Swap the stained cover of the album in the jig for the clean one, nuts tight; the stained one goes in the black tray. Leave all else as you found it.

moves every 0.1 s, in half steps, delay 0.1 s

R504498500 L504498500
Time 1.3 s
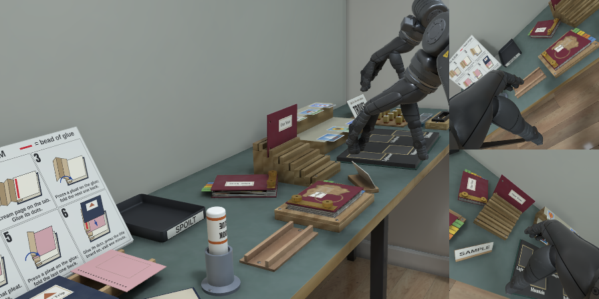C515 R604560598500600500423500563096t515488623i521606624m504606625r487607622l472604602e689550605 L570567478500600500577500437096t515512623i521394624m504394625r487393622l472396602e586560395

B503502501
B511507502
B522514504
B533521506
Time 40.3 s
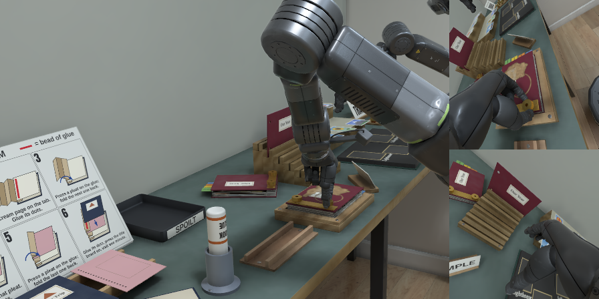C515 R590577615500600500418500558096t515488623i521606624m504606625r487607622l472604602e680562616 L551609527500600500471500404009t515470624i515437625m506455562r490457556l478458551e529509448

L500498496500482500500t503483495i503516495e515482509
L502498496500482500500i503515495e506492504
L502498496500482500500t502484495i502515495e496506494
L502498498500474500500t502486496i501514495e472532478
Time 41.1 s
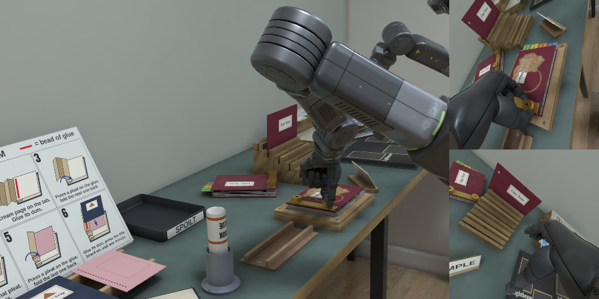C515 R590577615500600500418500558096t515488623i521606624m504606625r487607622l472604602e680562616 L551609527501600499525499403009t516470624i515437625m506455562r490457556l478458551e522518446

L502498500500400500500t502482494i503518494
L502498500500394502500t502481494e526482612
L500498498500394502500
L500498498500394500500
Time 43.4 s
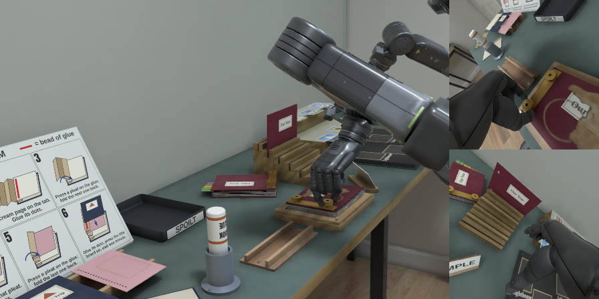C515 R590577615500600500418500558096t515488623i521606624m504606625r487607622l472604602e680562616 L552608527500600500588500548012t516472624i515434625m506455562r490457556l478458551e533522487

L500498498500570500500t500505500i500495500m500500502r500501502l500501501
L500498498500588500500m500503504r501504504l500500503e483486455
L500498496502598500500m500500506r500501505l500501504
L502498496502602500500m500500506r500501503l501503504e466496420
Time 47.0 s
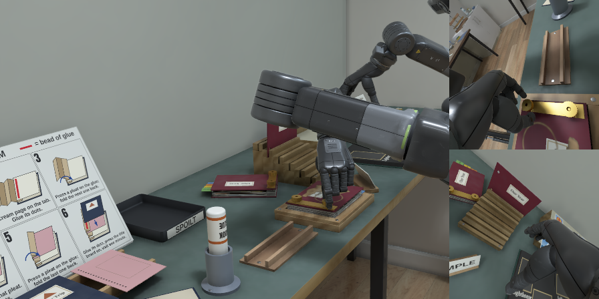C515 R590577615500600500418500558096t515488623i521606624m504606625r487607622l472604602e680562616 L552609527500600500510500600019t515477624i515429625m506457574r490460566l478461559e523543487

L500498498500500500500
L500498498500490500500t500497501i500505500
L502498498500478500500t500497501i500504500
L502498498500458500500t500496500e495500492
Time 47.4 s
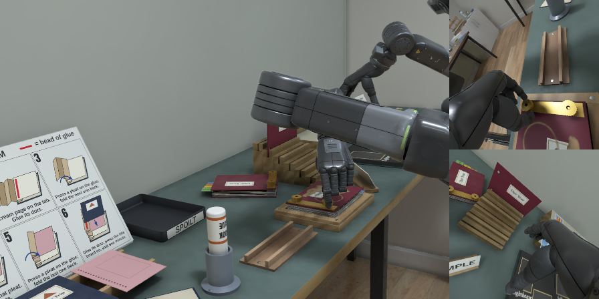C515 R590577615500600500418500558096t515488623i521606624m504606625r487607622l472604602e680562616 L552609527500600500503500600012t515473625i515435626m506457574r490460566l478461559e523544487

L500498496502436500500i500504499
L500498496502416500500t501490497i501511497m500500498r500500498l501500499e482504467
L500498498500404500500t502484495i503517494m500500497r500500497l501499497
L500498498500398500500t503482494i503518494m500500497r500500497e474506444
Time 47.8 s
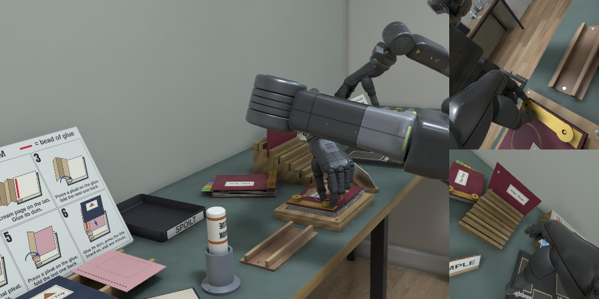C515 R590577615500600500418500558096t515488623i521606624m504606625r487607622l472604602e680562616 L552609527500600500446500584008t515470624i515437625m507457572r490460564l479461558e519544480

L500498496500396500500t502481494i503519493m500500497r500500497l501500497e473502430
L500496496500398500500t502480494i503520493m500500497r500500497l500500498e476494424
L500498498502396500500t502481494m500500497r500500497l500500498
L500498498502396500500t502482494i503519493m500500497r500500497l500499498e486486413
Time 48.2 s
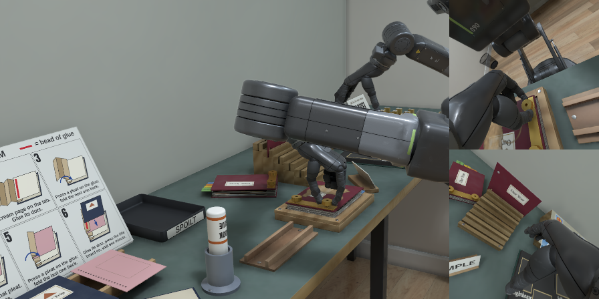C515 R590577615500600500418500558096t515488623i521606624m504606625r487607622l472604602e680562616 L552609527500600500402500521008t514470624i515438625m507457569r490460560l479460554e514544463

L500496496502396500500t503483495i503517494m500500497l500499498
L500496496502396500500t502485496i502515495m500500497r500499498l500499498e502468416
L502498496502398500500t502486496i502514496m500500497r500499498l500499498
L502498496500400500500t501487496m500499498e522438442
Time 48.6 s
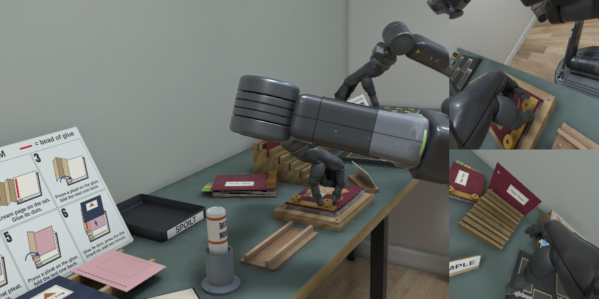C515 R590577615500600500418500558096t515488623i521606624m504606625r487607622l472604602e680562616 L551609527500600500416500446008t515470624i515437625m507457565r490459558l478459552e514537445

L502498498500406500500t502488497i502513496m500499498r499499499
L502498498502428500500t502489497i502512496m500499499e544406497
L504496496502458502500t502491498i502510497r500499499
L502498496500476502500t501491498r500498499
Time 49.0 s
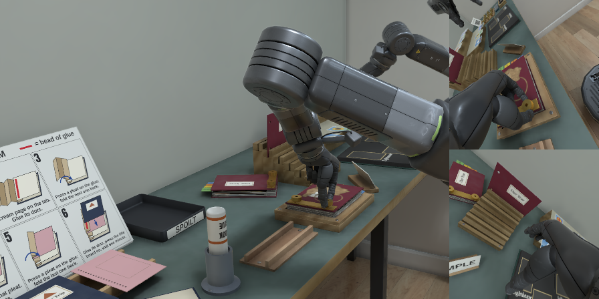C515 R590577615500600500418500558096t515488623i521606624m504606625r487607622l472604602e680562616 L552609527501600500455500411009t515471624i515437625m507455563r490458556l478459551e522520443

L502498498500482500500
L500498498500482500500i501509497
L500498496500482502500
L500498496500482502500e530462522
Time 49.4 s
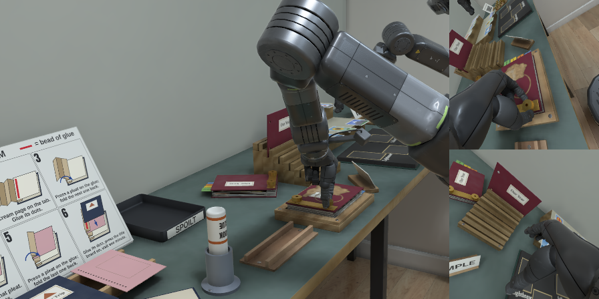C515 R590577615500600500418500558096t515488623i521606624m504606625r487607622l472604602e680562616 L551609527500600500468500405010t515471624i516437625m507455563r490457556l478459551e528510447

L502498496500482500500t501488497i501511497e519478513
L500498496500482500500t501487496i502513496e513486507
L502498496500482500500i502514496e504496502
L502498498500482500500i502514496e489510491
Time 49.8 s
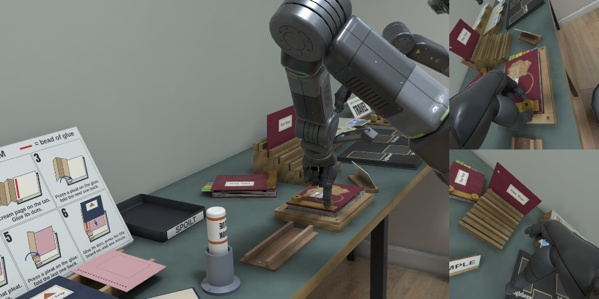C515 R590577615500600500418500558096t515488623i521606624m504606625r487607622l472604602e680562616 L552609527500600500481500402009t515470624i515437625m507455563r490457556l478459551e531507449

L502498498500472500500e466540474
L502498498500452500500t502489497i502512496
L500498498500434500500
L500496498500422500500t503491498i502511497e480532526
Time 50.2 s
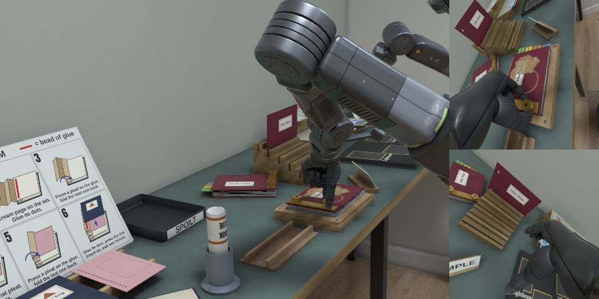C515 R590577615500600500418500558096t515488623i521606624m504606625r487607622l472604602e680562616 L551609527500600499514499401009t515470624i515437625m507455563r490457556l478459551e523518445

L500496500500408500500t502489497i502512496e499504564
L502498500500398500500t501488497i502513496
L502498498500396500500e530484610
L502500498500396502500t501486496i502514496
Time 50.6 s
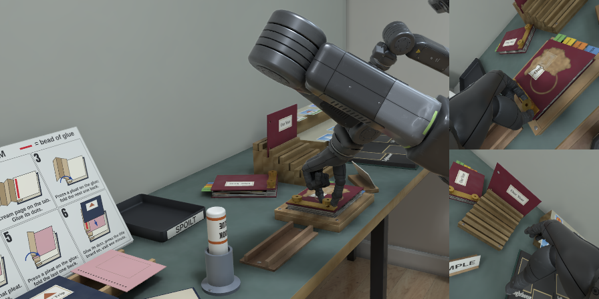C515 R590577615500600500418500558096t515488623i521606624m504606625r487607622l472604602e680562616 L551609527501600500576499435009t515471624i515437625m507455563r490457556l478459551e525517462

L500498498498396502500e530508602
L502498498498394500500e512534587
L502498496498394498500t501487497i502513496
L502498496498400500500t501489497i502512496
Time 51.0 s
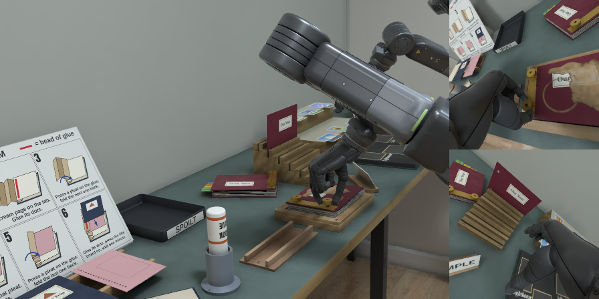C515 R590577615500600500419500558096t515488623i521606624m504606625r487607622l472604602e680562616 L551608527500600501600500498009t515471624i515437625m507455563r490457556l478459551e528520477

L502498496498416500500t501490497i502510497e523506546
L502498496498436500500t501491497
L502498496500460500500i501509497
L502498496500478498500t501488497i501511497
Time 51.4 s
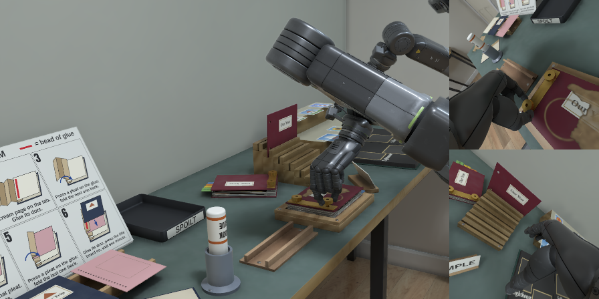C515 R590577615500600500418500558096t515488623i521606624m504606625r487607622l472604602e680562616 L551608527500600500585500552010t515471624i516438625m507455563r490457556l478459551e532522486

L500496498t502484496i502514495e506492502
L500494498500498500500t502481495i503518494e506496504
Lt502483495i503518494e504496502
Lt502484496i503516495
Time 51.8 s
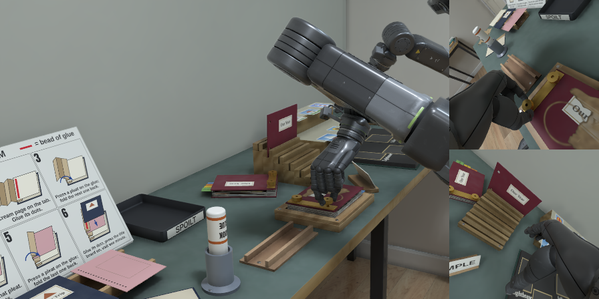C515 R590577615500600500418500558096t515488623i521606624m504606625r487607622l472604602e680562616 L551608527500600500582500558009t515470624i515438625m507455563r490457556l478459551e533522487

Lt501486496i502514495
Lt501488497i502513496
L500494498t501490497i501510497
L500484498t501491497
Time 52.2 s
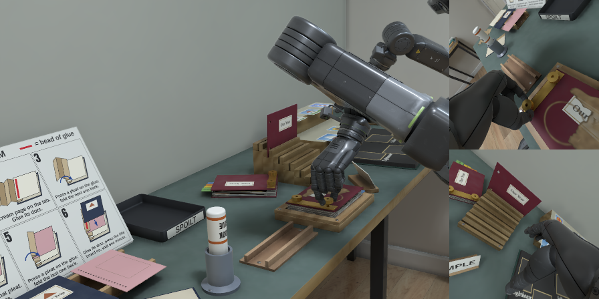C515 R590577615500600500418500558096t515488623i521606624m504606625r487607622l472604602e680562616 L551608527500600500582500557009t515471624i515437625m507455563r490457556l478459551e533522487

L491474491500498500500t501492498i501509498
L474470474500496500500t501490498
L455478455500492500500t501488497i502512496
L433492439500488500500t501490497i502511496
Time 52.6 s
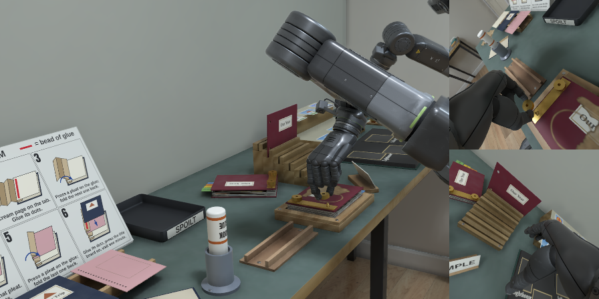C515 R590577615500600500418500558096t515488623i521606624m504606625r487607622l472604602e680562616 L546603522500600500580500560009t515471624i515437626m507455563r490457556l478459551e530519479

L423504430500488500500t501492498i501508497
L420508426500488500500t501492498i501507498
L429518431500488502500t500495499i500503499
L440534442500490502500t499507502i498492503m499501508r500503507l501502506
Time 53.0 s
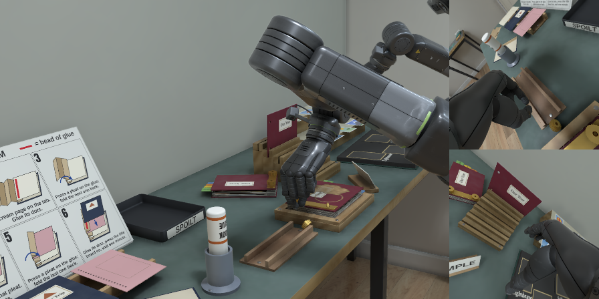C515 R590577615500600500418500558096t515488623i521606624m504606625r487607622l472604602e680562616 L529605508500600500574499567000t516462622i517446622m507455563r490457556l478459551e522521461

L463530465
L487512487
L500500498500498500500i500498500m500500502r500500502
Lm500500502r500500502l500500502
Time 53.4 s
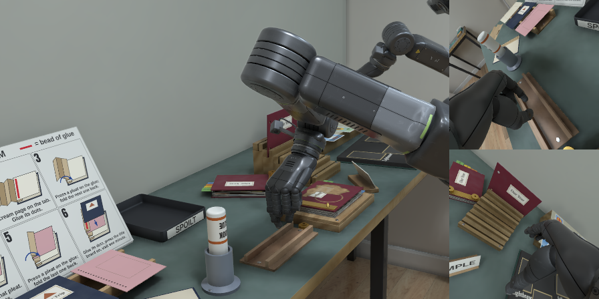C515 R590577615500600500418500558096t515488623i521606624m504606625r487607622l472604602e680562616 L524609503500600500572499569007t515469624i515437626m506457571r490460563l479461557e520524457

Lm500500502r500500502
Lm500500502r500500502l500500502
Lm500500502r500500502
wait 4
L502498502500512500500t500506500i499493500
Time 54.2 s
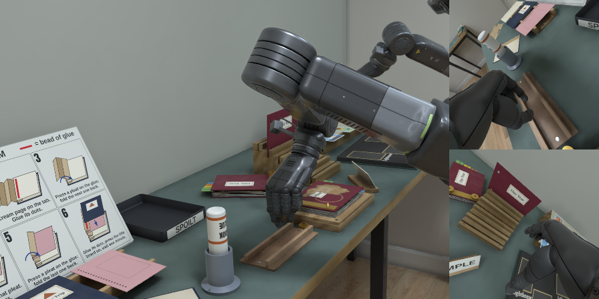C515 R590577615500600500418500558096t515488623i521606624m504606625r487607622l472604602e680562616 L524609503501600500572499569008t515470624i516437625m506457574r490460566l479461559e520524457

L507498508500526500500t500507500i499492500
L511496513500542500500t500506500
L515496519500554500500
L516496523502562500500i500499500
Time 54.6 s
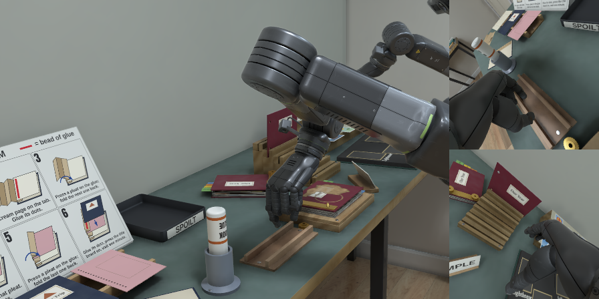C515 R590577615500600500418500558096t515488623i521606624m504606625r487607622l472604602e680562616 L526609506501600500586500551018t515476624i515430625m506457574r490460566l479461559e520524456

L516496523502562500500e503492486
L518496523502564502500e503492484
L518498523500564502500e499498480
L518500525500562500500e496502478
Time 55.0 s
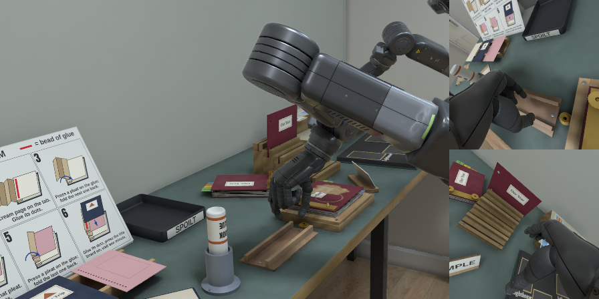C515 R590577615500600500418500558096t515488623i521606624m504606625r487607622l472604602e680562616 L530608512500600500600500505019t515477624i515429625m506457574r490460566l479461559e520523453

L520502527502562500500e496506478
L522508532502562500500e495508484
L525514534500558502500
L522514530502546502500
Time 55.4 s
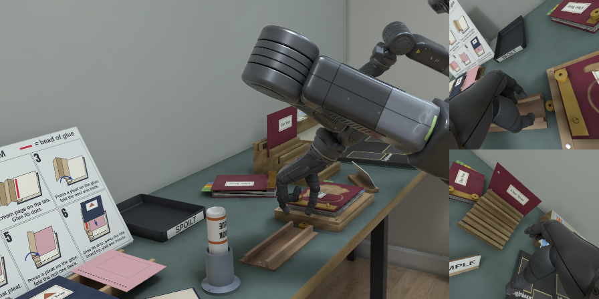C515 R590577615500600500418500558096t515488623i521606624m504606625r487607622l472604602e680562616 L534610518500600500593500464019t515477624i515429625m506457574r490460566l479461559e519523450

L518510523502532500500
L511504511502516500500
hold
L500500498500500500500
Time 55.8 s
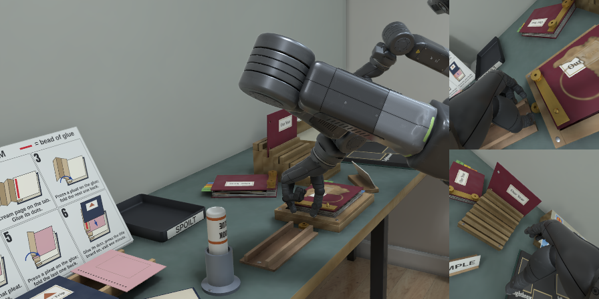C515 R590577615500600500418500558096t515488623i521606624m504606625r487607622l472604602e680562616 L537612523499600501581501441019t515477624i515429625m506457574r490460566l479461559e518526451

L500500498500500500500
hold
L500502496
L500506496
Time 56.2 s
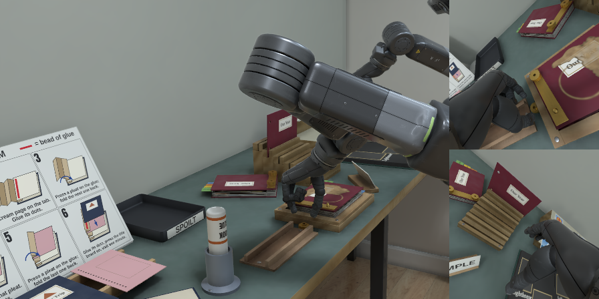C515 R590577615500600500418500558096t515488623i521606624m504606625r487607622l472604602e680562616 L537612523499600501581501441019t515477624i515429625m506457574r490460566l479461559e518526451

L500508498
L500508500
L500508498
L500508498
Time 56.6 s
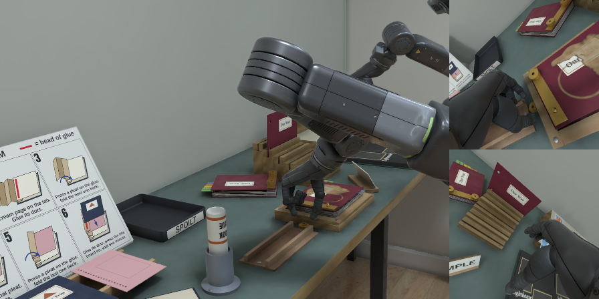C515 R590577615500600500418500558096t515488623i521606624m504606625r487607622l472604602e680562616 L537615523499600501581501441019t515477624i515429625m506457574r490460566l479461559e517528452

L500506498
L502508498
L502508496
L500508496
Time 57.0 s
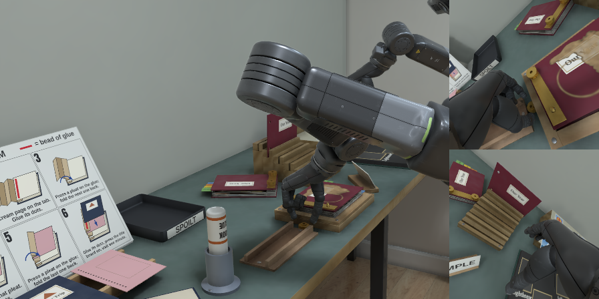C515 R590577615500600500418500558096t515488623i521606624m504606625r487607622l472604602e680562616 L537617523499600501581501441019t515477624i515429625m506457574r490460566l479461559e517530453

L500508498
L500508498
L500506498e500500506
hold
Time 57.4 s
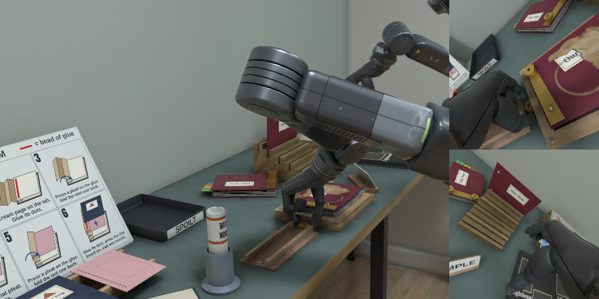C515 R590577615500600500418500558096t515488623i521606624m504606625r487607622l472604602e680562616 L537619523499600501581501441019t515477624i515429625m506457574r490460566l479461559e516531454

L500500498
L502502498
hold
L500502498
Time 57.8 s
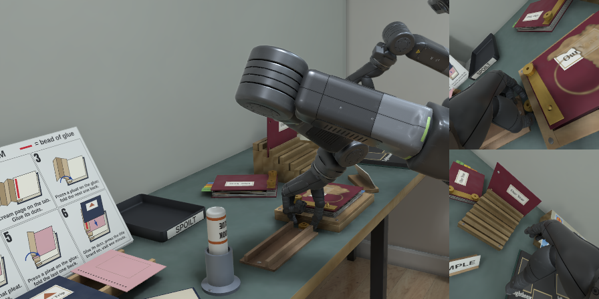C515 R590577615500600500418500558096t515488623i521606624m504606625r487607622l472604602e680562616 L537620523499600501581501441019t515477624i515429625m506457574r490460566l479461559e516531454

L500502498
L500502498
L502502496
L502502496
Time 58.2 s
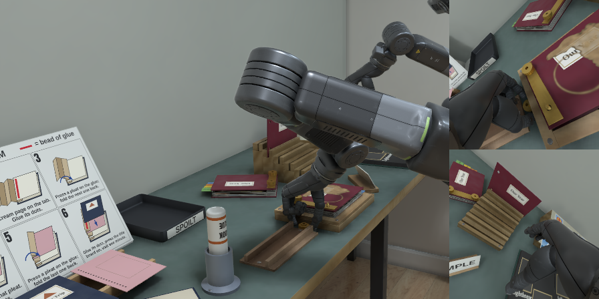C515 R590577615500600500418500558096t515488623i521606624m504606625r487607622l472604602e680562616 L537620523499600501581501441019t515477624i515429625m506457574r490460566l479461559e516531455

hold
L500498498
Lt500501501
hold
hold
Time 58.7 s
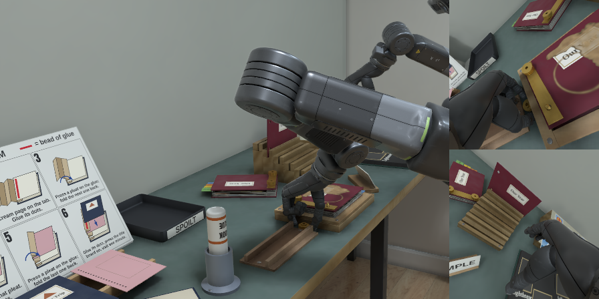C515 R590577615500600500418500558096t515488623i521606624m504606625r487607622l472604602e680562616 L537620523499600501581501441019t515477625i515429625m506457574r490460566l479461559e516531455

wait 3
Lt500497500i500503500
Lt500494500i500505500
Li500505500
Lt500493499i500505500
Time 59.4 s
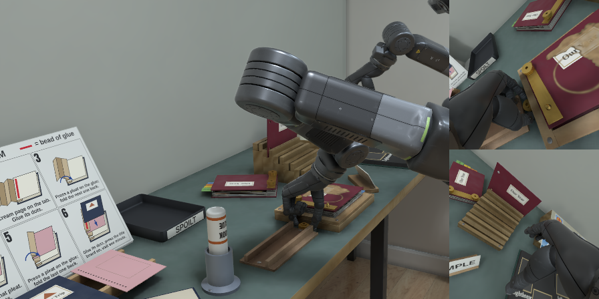C515 R590577615500600500418500558096t515488623i521606624m504606625r487607622l472604602e680562616 L537620523499600501581501441013t515473625i515433625m506457574r490460566l479461559e516531454

Li500505500
L500500498t500497499i500502499
Lt501494498i501506498m500500499r500500499l500500499
Lt501489497i501510497m500500497r500500497l501500497
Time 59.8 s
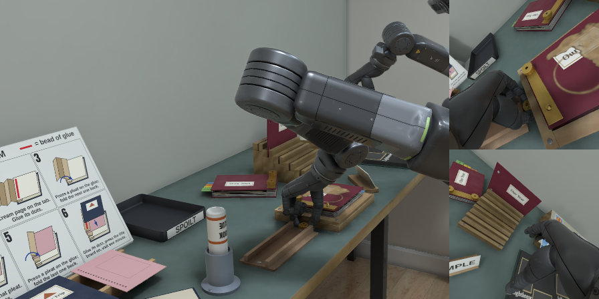C515 R590577615500600500418500558096t515488623i521606624m504606625r487607622l472604602e680562616 L537620523499600501581501441010t515471624i515435625m506457574r490460566l478461559e516531455

Lt501488497i501510497
Lm500500497r500500497l501499497
Lm500500497r500500497
Lm500500497r500500497l500500498
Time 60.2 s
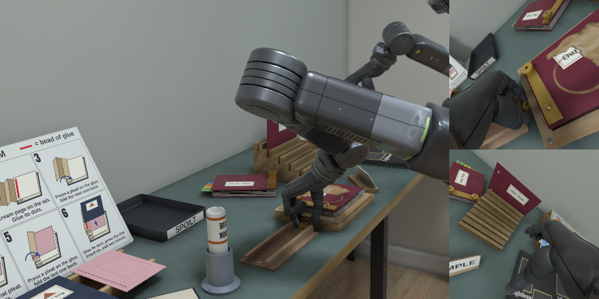C515 R590577615500600500418500558096t515488623i521606624m504606625r487607622l472604602e680562616 L537620523499600501581501441008t515470624i515436625m506456570r490460562l479460556e516531455

Lm500500497r500500497l500500498
hold
L500496498m500500497r500499497l500499498
L500490498
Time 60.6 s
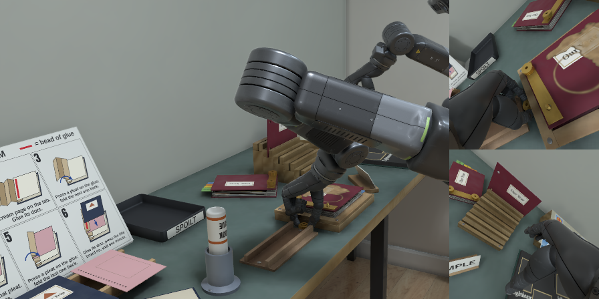C515 R590577615500600500418500558096t515488623i521606624m504606625r487607622l472604602e680562616 L537620523499600501581501441008t515470624i515436625m506456566r490459559l479460553e516531454

L500484498m500500497l500499498
L502480498m500499498r500499498
L502480498
L500480498
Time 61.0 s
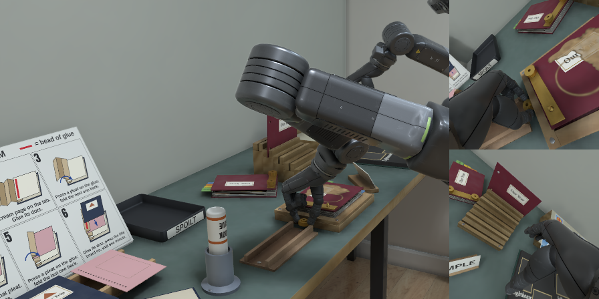C515 R590577615500600500418500558096t515488623i521606624m504606625r487607622l472604602e680562616 L537617523499600501581501441009t515470624i515436625m506456563r490458556l478459551e517529453

Lm500499499r499499499
L500494498
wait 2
Rm500499500
Ri498500500m500485500r500492501l500499501
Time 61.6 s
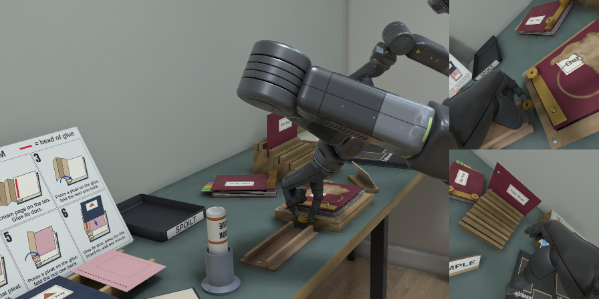C515 R590577615500600500418500558096t515488623i521606624m504606625r487607622l472604602e680562616 L537615523499600501581501441009t515470624i515436625m506455562r490458556l478458551e517528452

Ri496500500m500453485r500462496l502480507
Ri495500500m501446465r502438471l505448498
Rm502461454r503449450l507439471
Ri498500500m502484466r503477453l505462452
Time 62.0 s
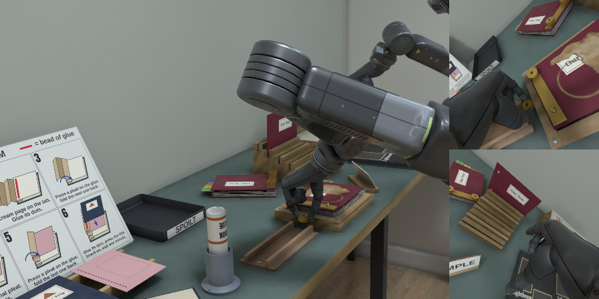C515 R590577615500600500418500558073t515488623i516604624m505548590r489544592l477550598e680562616 L537615523499600501581501441009t515470624i515436625m506455562r490458556l478458551e517528452

Rl502489465
Rr500500492l500501484
hold
R496498494496500500500t500505501i500495501r500500499l500500497 L500490496
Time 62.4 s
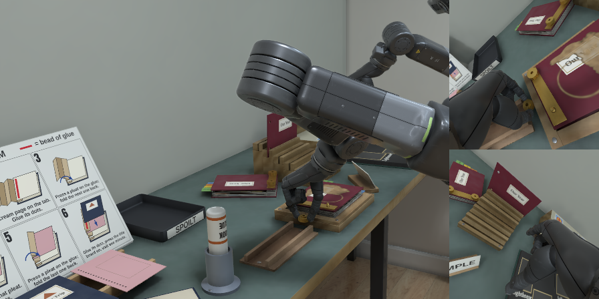C515 R590577615500600500418500558072t515488623i515606624m506543575r490540567l479539561e680562616 L537615523499600501581501441009t515470624i515436625m506455562r490458556l478458551e517528452

R489500487490502501500t500511502i500489502 L500474496
R478504478480504503500t500512501i500488501 L500460500500498498500
R470508470470506506500t500512500i500487500 L500454500500494494500e515470483
R463510465462508507500t500510500i500489500 L498454506501486486500e513474483
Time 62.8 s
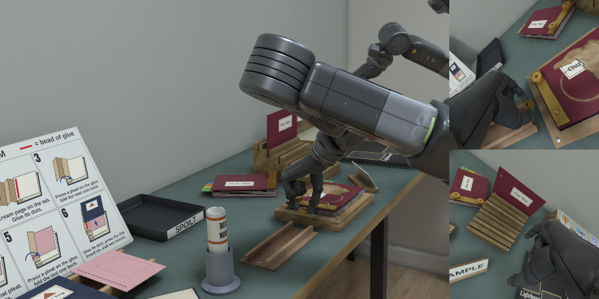C515 R585578611498599485420507560050t515502625i515590625m506543575r490540566l478539560e676563617 L537608523501600500582500443009t515470624i515436625m506455562r490458556l478458551e519524449

R461510463460508507500t500511500i500488500 L495462514500472472500e505490488
R459510461460506507500t500512500i500488500 L491472521499462460500e500500494
R459512461462506507500t500510500i500488500 L492482523499456454500
R459512461462508507500t500509500i500495500 L492486523498454452500
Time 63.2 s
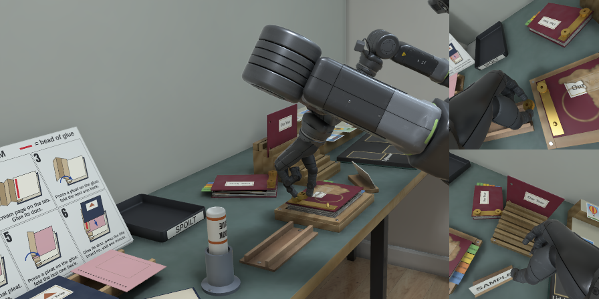C515 R576581602491590457422521560029t515515625i515575626m506543575r490540566l478539560e671566618 L537602528527596503591476466009t515470624i515436625m506455562r490458556l478458551e519523448

R461514461460508507500t500499500 L491490521500452452500
R461512461460508507500t501509499i501488498m500500498r500500498l501500499 L493490521501452454500
R461512461462508507500t500501500i500497500m500501500r499500500l501500500 L493490521499454454500
R461514461462506507500t500505499i500497499 L493490521498454452500
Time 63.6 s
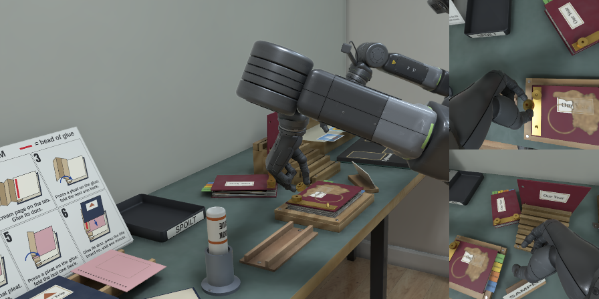C515 R567584593484573434425534556018t516522624i516567625m506543573r490540565l479539559e667571618 L536599534556581518583444499009t515470624i515436625m506455562r490458556l478458551e517529448

R461514461460508507500t499501500i499504501m500500501r500500501l500500501 L495492520500452452500e490526503
R459514459460508507500 L495492520500452452500
R461514459462508507500 L497492520498452452500
R461514459462508507500 L497490520498454452500
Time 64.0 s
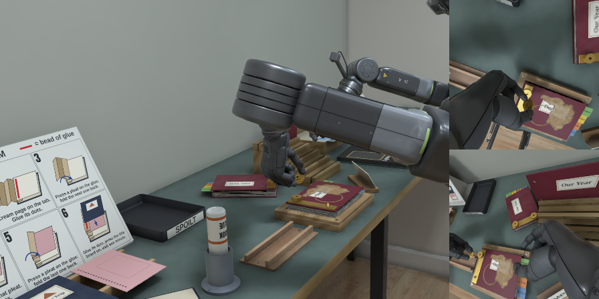C515 R558586584477550416425546548019t515523624i515571626m507543574r490540566l479539560e662577617 L536597540571558541553419524009t515469624i515436625m506455562r490458556l478458551e514536448

R461516459460508507500 L497492518500454452500
R461516459460506507500e481534491 L499492518500452452500
R461516457460508507500 L501492520498452452500
R461516459462508507500 L501490520500454452500
